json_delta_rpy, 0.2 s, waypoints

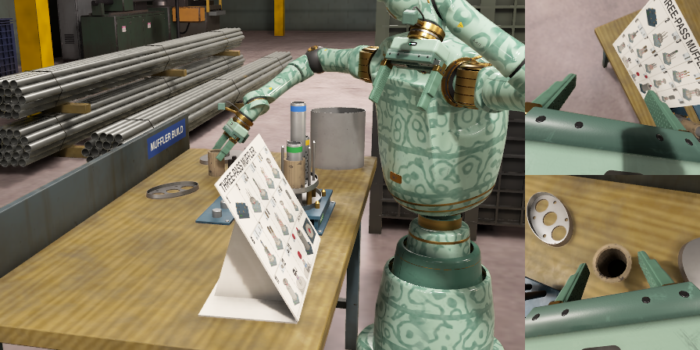R 530 -495 71, 64 -6 -77, -10 -100 0, 78. L 442 448 388, 50 16 -85, 30 -95 0, 110. Base. Camera 1129 1540 602, -33 -90 -28, -94 35 -1

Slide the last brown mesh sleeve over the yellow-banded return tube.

{"right": {"position": {"x": -0.2, "y": -0.3, "z": -1.0}, "rotation": {"roll": -0.1, "pitch": 0.0, "yaw": 0.0}, "grip": 0.46}, "left": {"position": {"x": 0.2, "y": 0.2, "z": -0.2}}, "base": {"forward": 0.1, "left": 0.2, "turn_left": 0.0}}
